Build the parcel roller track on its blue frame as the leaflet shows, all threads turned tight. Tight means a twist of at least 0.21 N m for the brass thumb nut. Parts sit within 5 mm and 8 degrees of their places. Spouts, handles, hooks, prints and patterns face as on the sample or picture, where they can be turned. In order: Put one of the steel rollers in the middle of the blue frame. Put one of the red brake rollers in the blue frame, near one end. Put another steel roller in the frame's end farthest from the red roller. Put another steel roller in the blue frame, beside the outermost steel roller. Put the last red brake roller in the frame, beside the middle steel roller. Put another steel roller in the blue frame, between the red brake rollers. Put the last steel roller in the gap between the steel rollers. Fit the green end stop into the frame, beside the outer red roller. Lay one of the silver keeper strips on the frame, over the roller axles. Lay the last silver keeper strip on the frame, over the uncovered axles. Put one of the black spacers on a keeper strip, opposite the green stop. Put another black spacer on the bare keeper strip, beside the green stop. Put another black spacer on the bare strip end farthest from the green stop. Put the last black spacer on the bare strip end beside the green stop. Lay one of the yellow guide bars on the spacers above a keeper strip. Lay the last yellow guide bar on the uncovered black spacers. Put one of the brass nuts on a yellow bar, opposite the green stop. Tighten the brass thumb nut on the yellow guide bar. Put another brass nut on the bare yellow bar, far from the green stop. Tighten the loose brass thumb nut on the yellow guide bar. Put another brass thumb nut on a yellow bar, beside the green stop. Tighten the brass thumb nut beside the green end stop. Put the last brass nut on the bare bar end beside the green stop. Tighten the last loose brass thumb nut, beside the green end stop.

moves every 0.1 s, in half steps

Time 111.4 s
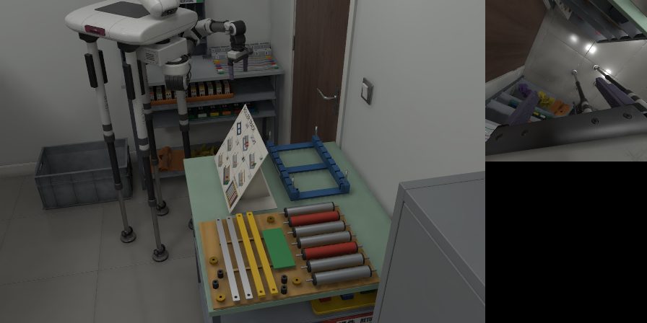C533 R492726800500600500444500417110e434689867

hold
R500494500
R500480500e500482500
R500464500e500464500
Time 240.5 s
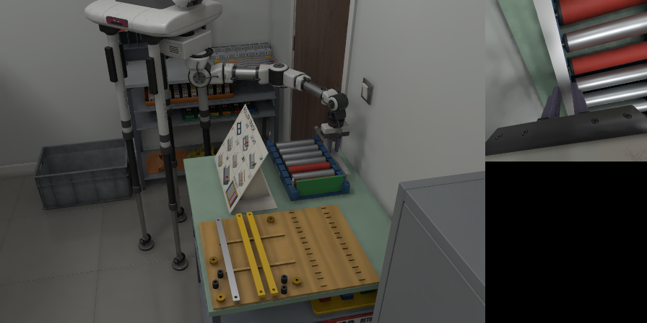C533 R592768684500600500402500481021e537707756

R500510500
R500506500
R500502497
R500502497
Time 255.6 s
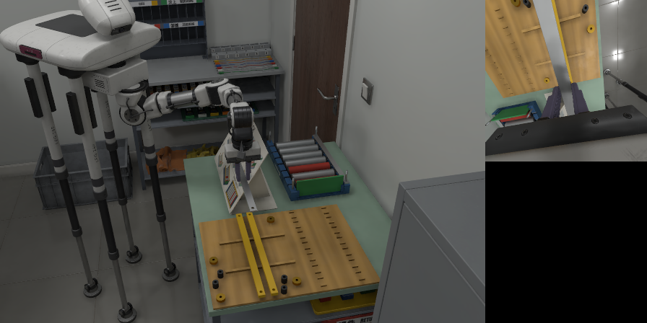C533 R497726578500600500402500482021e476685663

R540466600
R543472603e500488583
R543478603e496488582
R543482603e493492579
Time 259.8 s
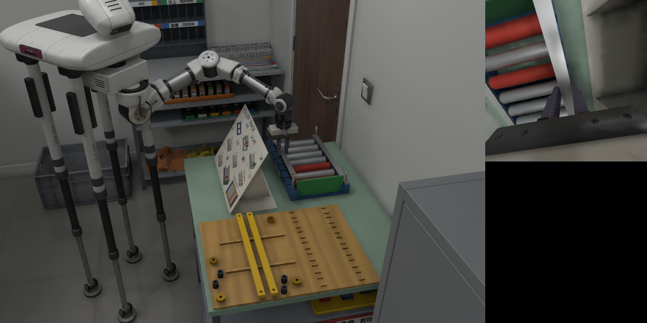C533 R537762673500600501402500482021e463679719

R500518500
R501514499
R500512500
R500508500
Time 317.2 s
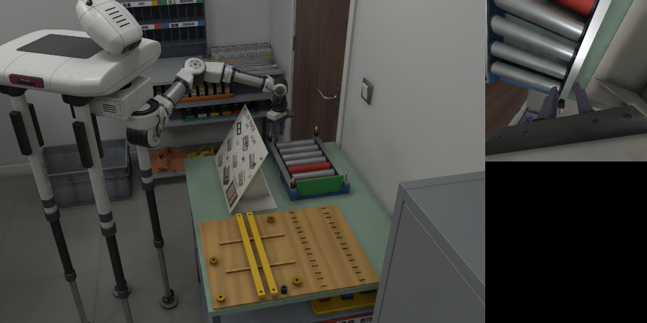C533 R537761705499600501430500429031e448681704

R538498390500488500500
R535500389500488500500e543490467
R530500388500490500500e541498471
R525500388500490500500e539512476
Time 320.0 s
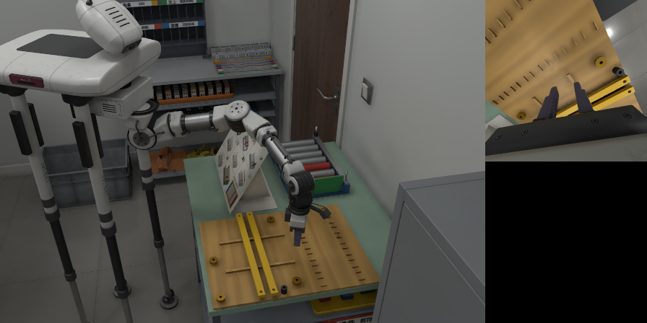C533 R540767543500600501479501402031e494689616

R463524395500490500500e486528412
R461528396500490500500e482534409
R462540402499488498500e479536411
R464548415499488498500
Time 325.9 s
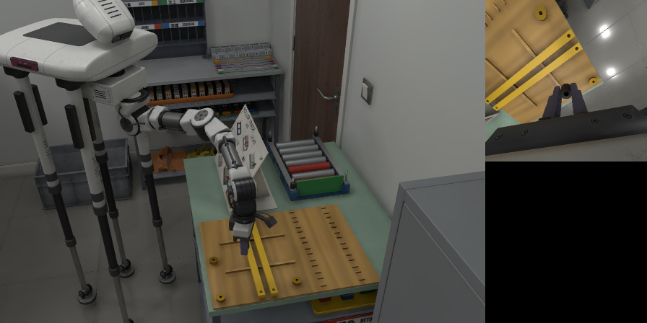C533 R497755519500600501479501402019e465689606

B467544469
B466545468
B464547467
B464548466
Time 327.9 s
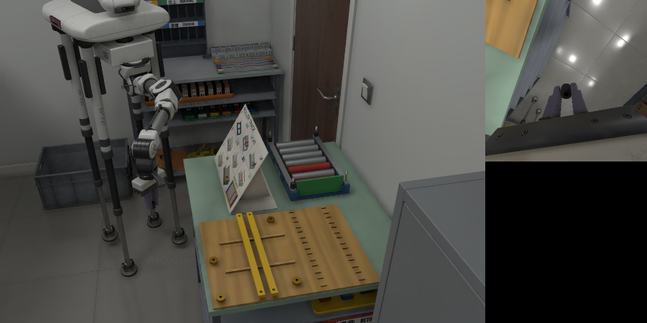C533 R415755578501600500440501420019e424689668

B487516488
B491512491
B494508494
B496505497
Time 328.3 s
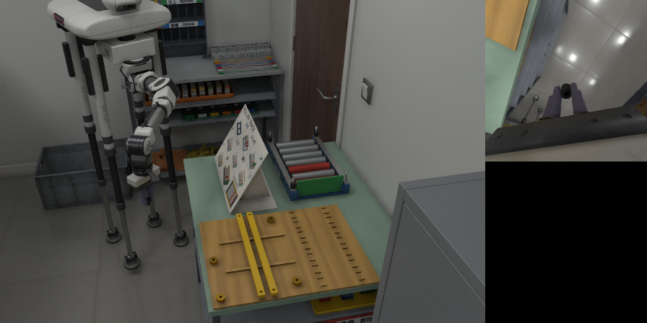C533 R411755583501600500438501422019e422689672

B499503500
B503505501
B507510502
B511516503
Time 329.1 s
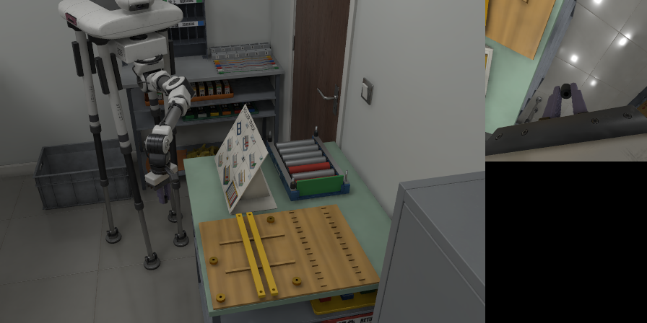C533 R428755585501600500439501421019e438689675

B525538507
B526541507
B527543508
B528544508
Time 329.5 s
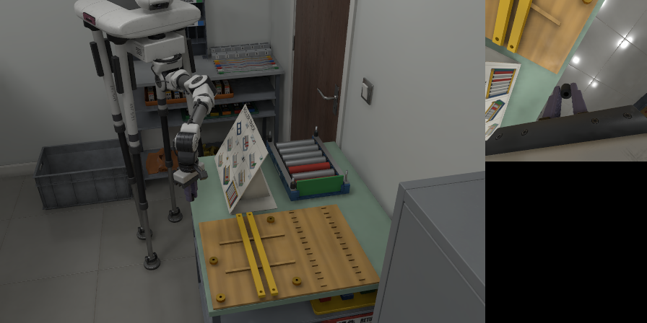C533 R452755588501600500440501420019e461689678

B529545508
B529545508
B528544508
B527541507
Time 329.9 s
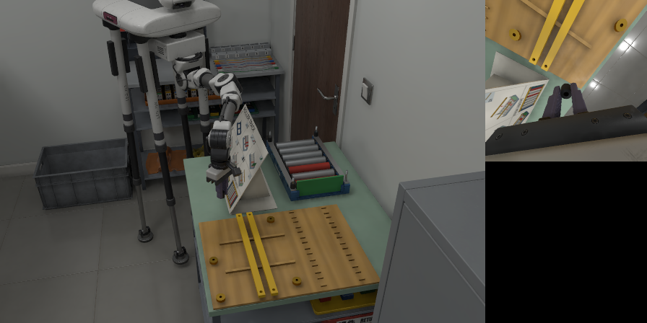C533 R480755592501600500442501418019e486689682

B526539507
B524536506
B521533506
B518529505
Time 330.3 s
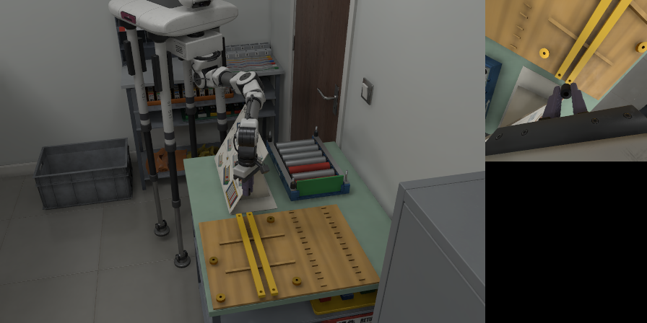C533 R502755595500600500444501417019e506689685

B515524504
B512519503
B509513503
B505508502
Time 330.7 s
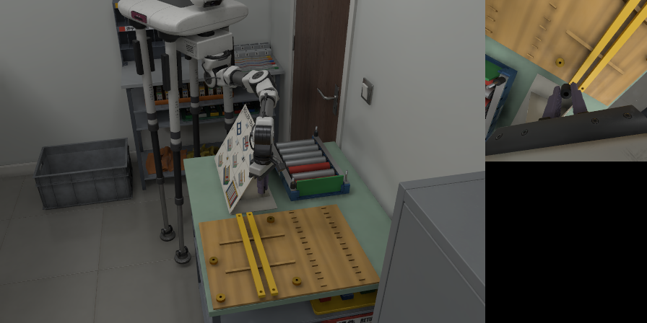C533 R514755597500600500445501417019e517689688

hold
hold
hold
hold
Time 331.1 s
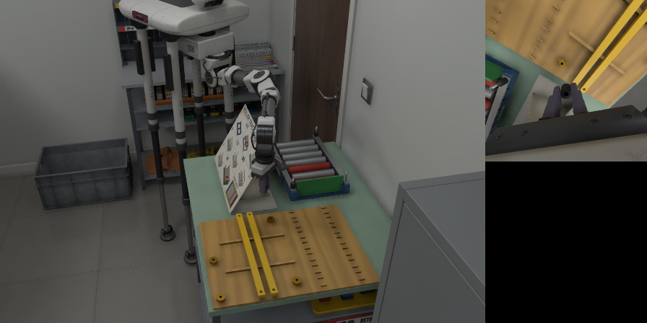C533 R514755598501600500445501417019e518689688

hold
R514490504500496500500
R532482508500492500500
R563476515500486500500
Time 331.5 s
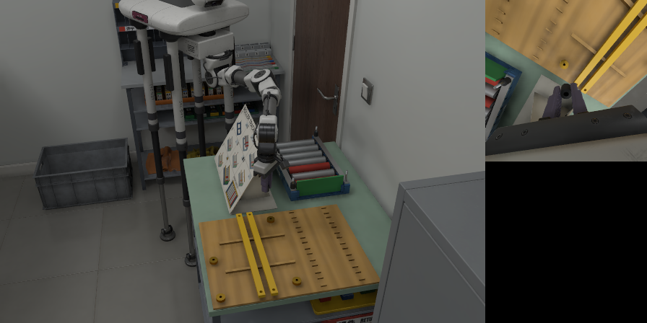C533 R518753598501600500447501415019e519688689

R587476523500482500500
R602480530500480500500e531494526
R606488535500478500500e531496526
R605494539500478500500e533498527
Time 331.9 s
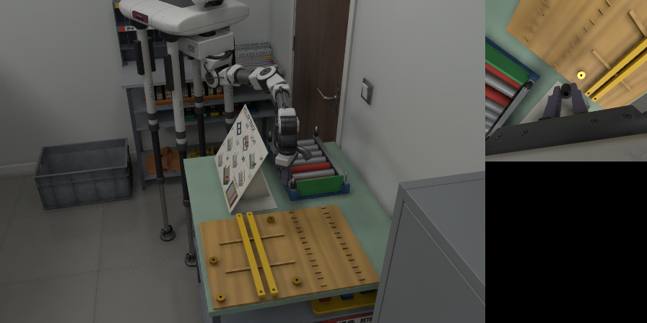C533 R537749604500600500459500409019e525687694

R606496542500478500500e533502527
R604498548500478500500e535504531
R602500551501478498500e533506530
R598500554501478498500e531506531
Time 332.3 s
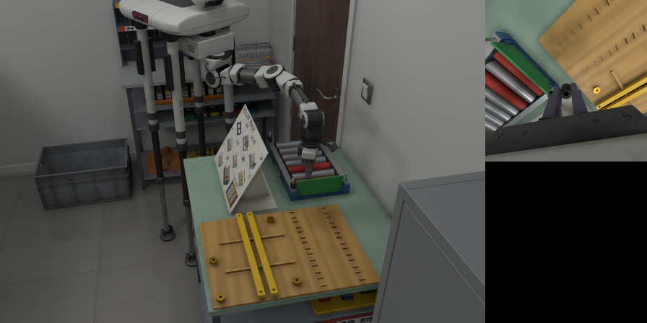C533 R559749613500600501474501403019e532688700

R597500555500478500500e529506530
R596504562500478500500e531506533
R594506565500478500500e530504535
R590508567500478500500
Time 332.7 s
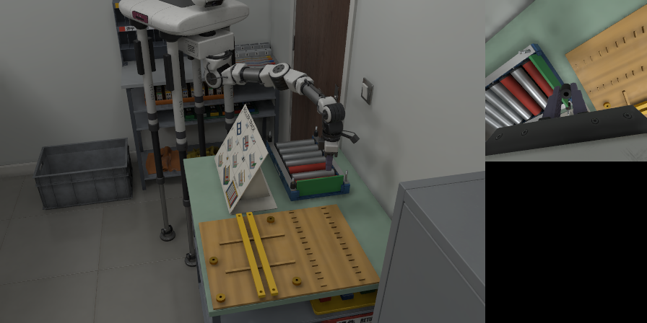C533 R579749626500600501490501401019e538689707

R586512570500478500500
R582520569500480500500
R574526567500480500500
R556526551501484498500
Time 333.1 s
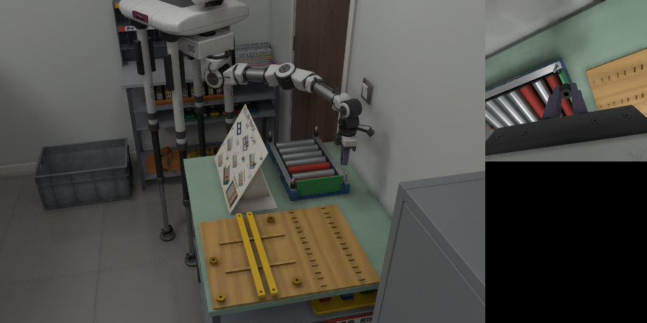C533 R594752638500600500503500400019e545692714

R532524532501488498500
R513516513
R504506505
hold
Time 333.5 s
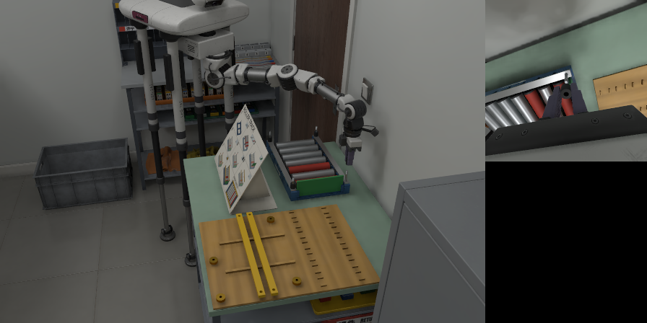C533 R600756644501600501510501401019e546694717

hold
R500508500
R500520500e500502500
R498530499
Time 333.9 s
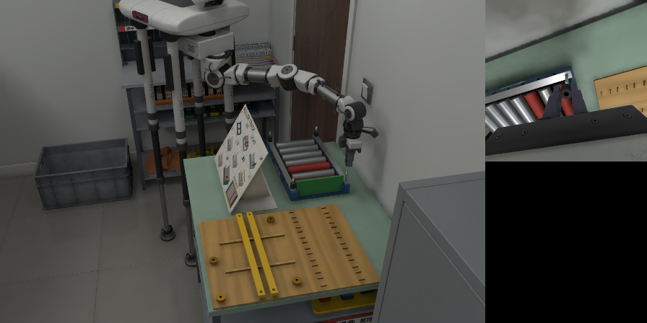C533 R600759644501600501510501401019e546694717

R498532499
R499528502
R500520500
R500512500
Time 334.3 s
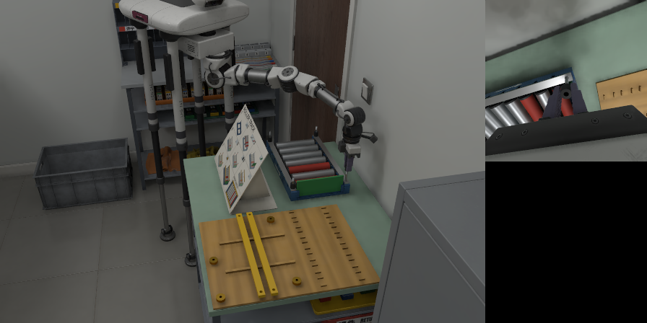C533 R600764644501600501510501401019e547697717

R500508500
hold
R500502500
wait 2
R500506500
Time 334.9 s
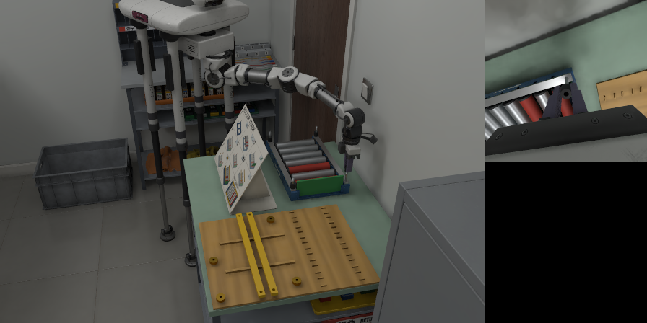C533 R600765644501600501510501401019e547697717

R500512500
R500518500
R500516500
R501510498
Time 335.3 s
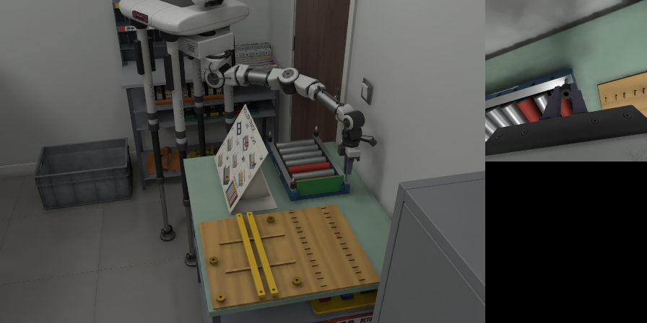C533 R600768644501600501510501401019e547699717

R501504498
R501502498
R502502501
R501500503
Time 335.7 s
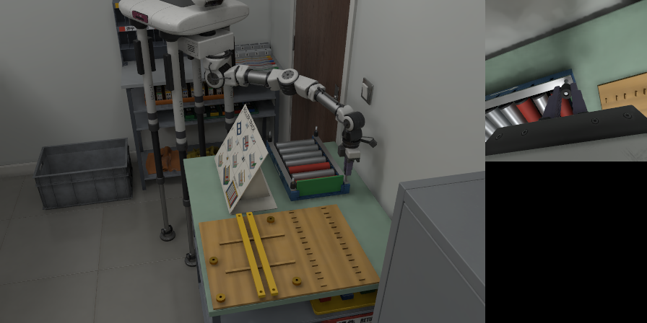C533 R600768644501600501510501400019e547700717

R498500503
R497500501
hold
R498504499
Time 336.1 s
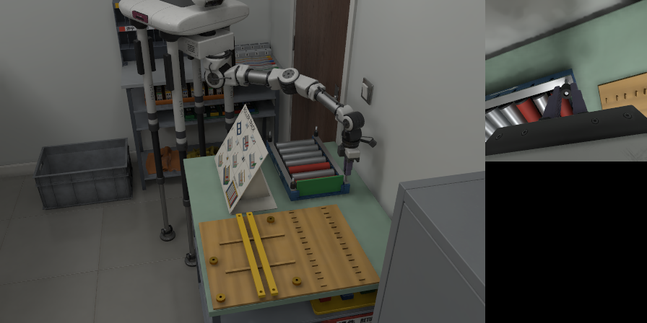C533 R600768644501600501510501401019e547699718

R500506500
hold
hold
hold
R500508500
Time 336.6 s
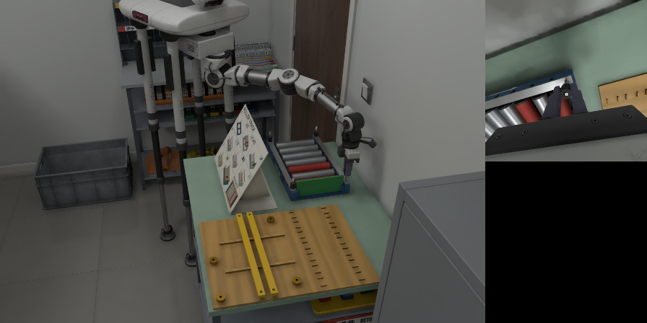C533 R600769644501600501510501401019e547700717

R500518500499500502500
R500530500
R500534500
R500528500
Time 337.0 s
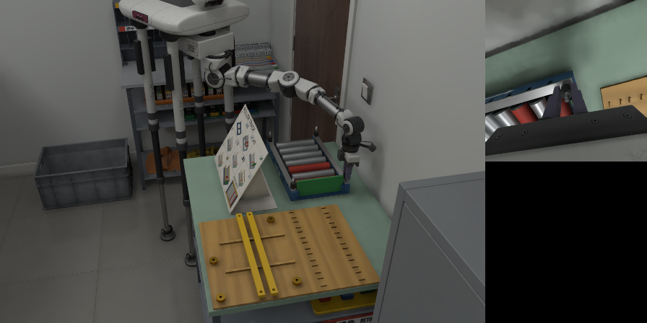C533 R600774644500600501510501400019e547703717

R500516500
hold
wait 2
R500500500500500500510
R500500500500500500506
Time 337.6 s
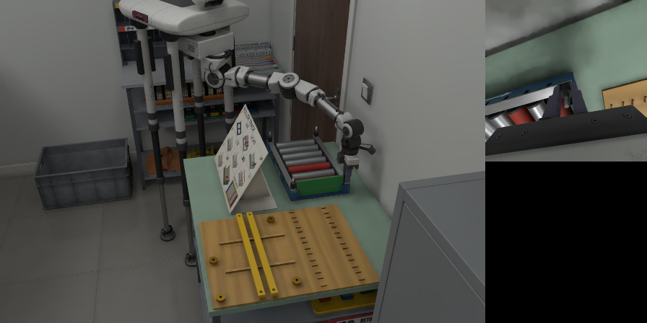C533 R600777644500600501510501400019e547704717

hold
hold
hold
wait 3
R500490500
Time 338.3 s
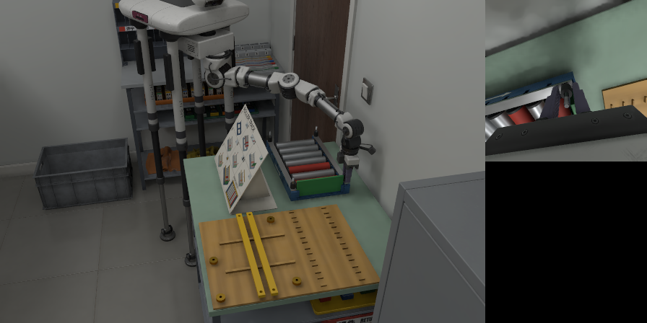C533 R600777644500600501510501400025e547704717

R501476498e496480500
R501456498
R500442500
R500428500
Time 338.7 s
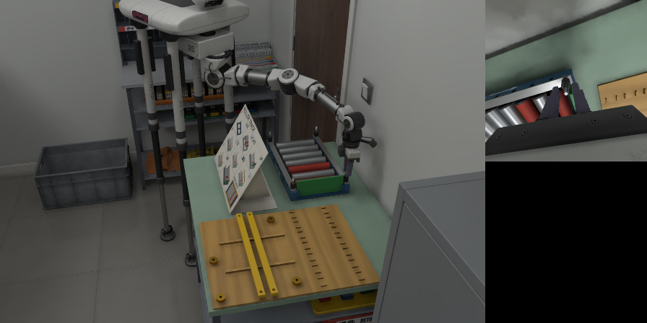C533 R600769644500600500510500400025e547699717

R500418500
R500410500
R500410500
R499430502
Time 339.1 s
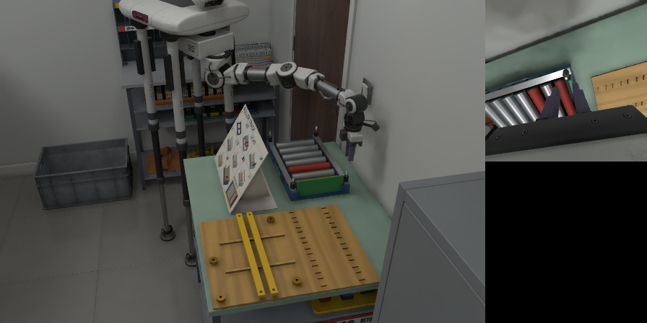C533 R600749644500600500510500401025e546692717

R499454502
R500480500
hold
hold
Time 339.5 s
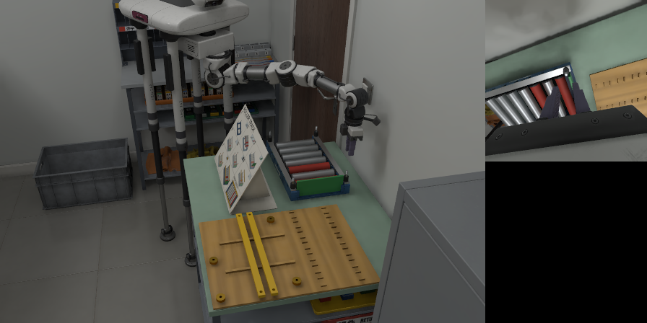C533 R600745644500600500510500401025e545690716

hold
hold
B498497501
B495493504
B491488508
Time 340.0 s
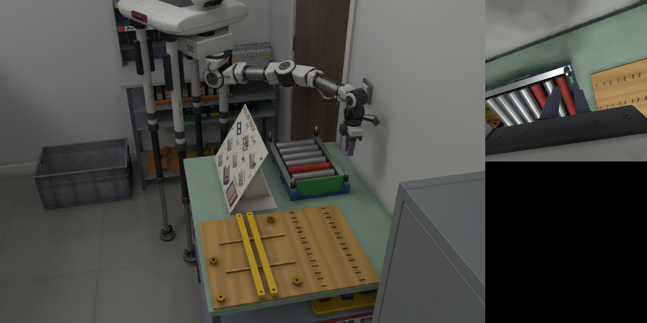C533 R599745645500600501511501401025e544690716

B488483511
B485477513
B482473516
R498498499 B479469518
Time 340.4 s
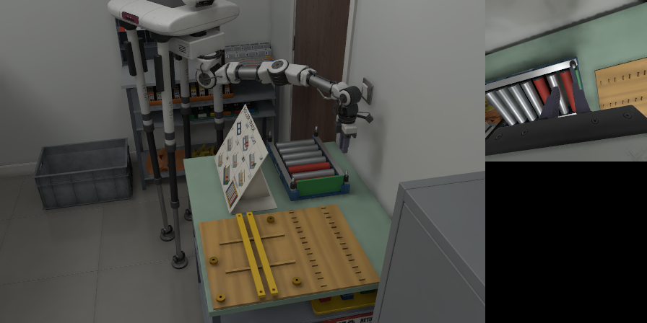C533 R594745651500600501515501401025e537690719

B477465521
B475462523
B473459525
B472457525
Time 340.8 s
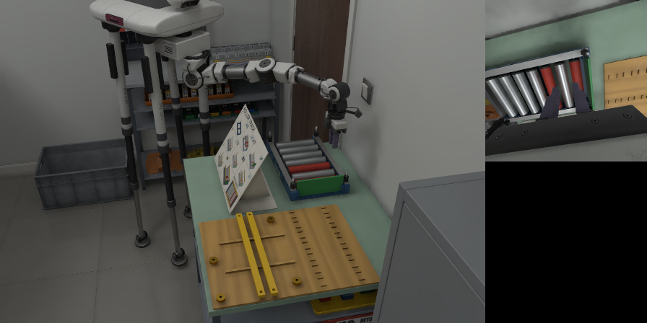C533 R585745659500600500521501402025e524690724

B471455526
B470454527
B469454528
B470454528
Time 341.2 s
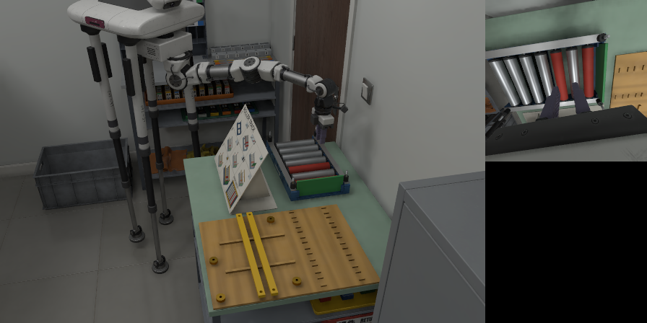C533 R573745669500600500529500404025e508690728

B471455527
B472457526
B473459524
B474462523
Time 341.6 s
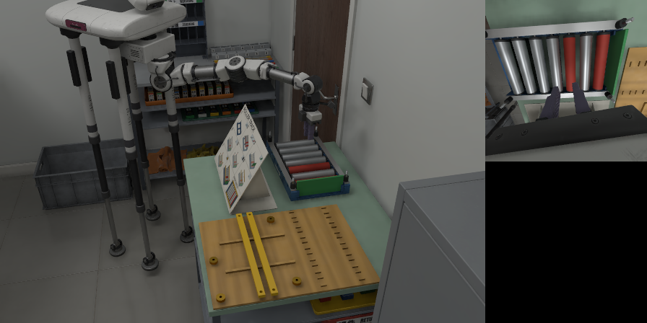C533 R562745677500600500536500407025e492690731

B476465521
B479468519
B482472516
B484477514
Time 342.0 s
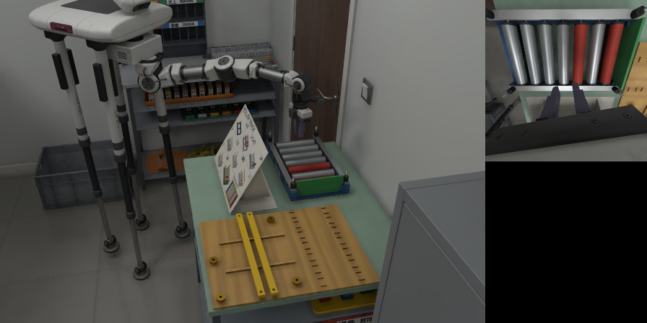C533 R554745681500600500541500409025e480690732

B487482511
B491487508
B495492505
B498496502
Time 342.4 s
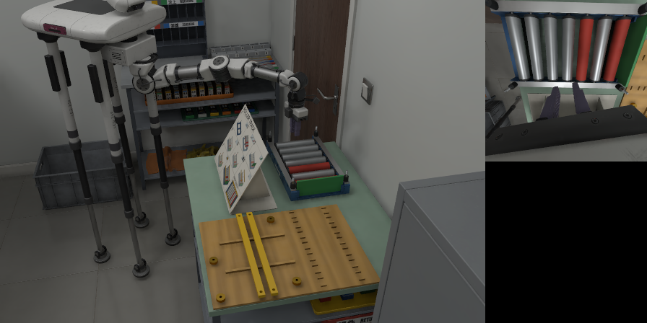C533 R550745684500600501543501410025e475690733

B502496500
B507491498
B512484496
B516477495
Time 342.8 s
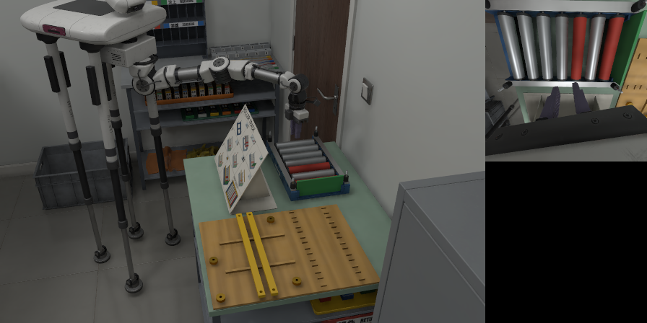C533 R550745677500600500542500409025e475690728

B520471494
B523466493
B526462492
B528459491
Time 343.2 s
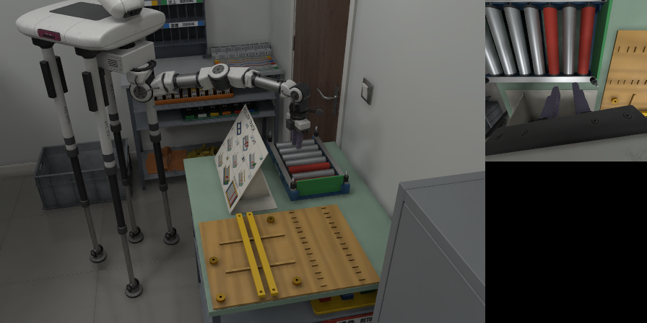C533 R550745655500600500540500408025e475690709

B530458491
B530457491
B530457491
B529458491
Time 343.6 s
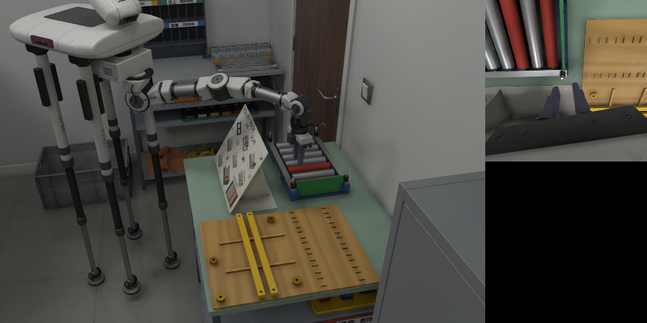C533 R548745627500600501538501407025e475690684

B528460491
B526464492
B523468493
B519473494
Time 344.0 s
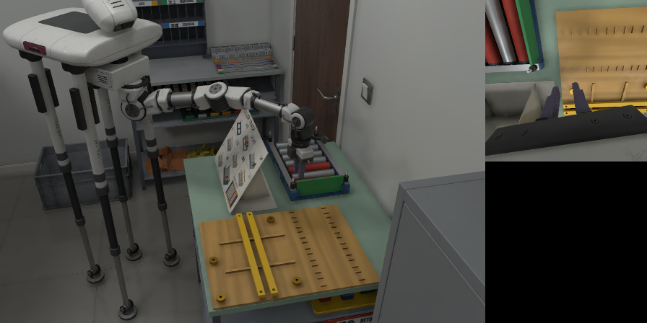C533 R547745607500600501536501407025e475690662

B515479495
B510485496
B506492498
hold
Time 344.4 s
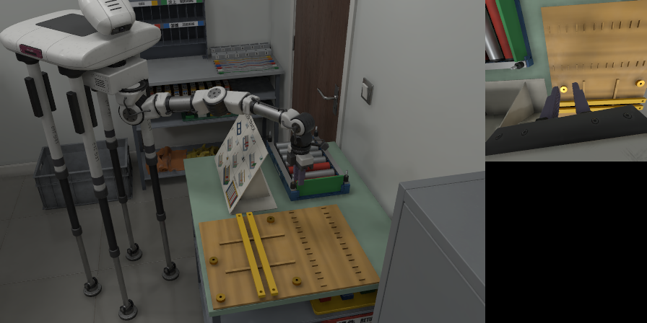C533 R545745596500600501535501406025e474690652

hold
hold
hold
hold
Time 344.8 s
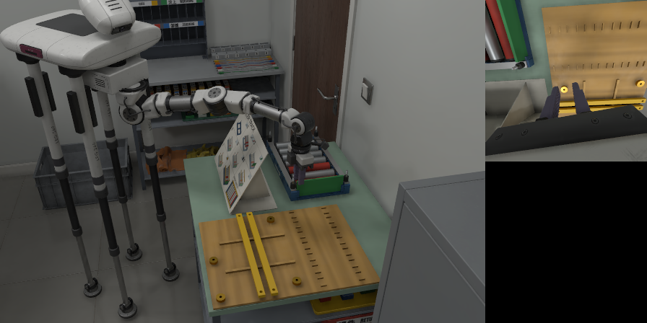C533 R546745597500600501535501406025e474690652

R489500488500510500505
R475500477500522500500
R454502455500538500500
R439504439500550500500
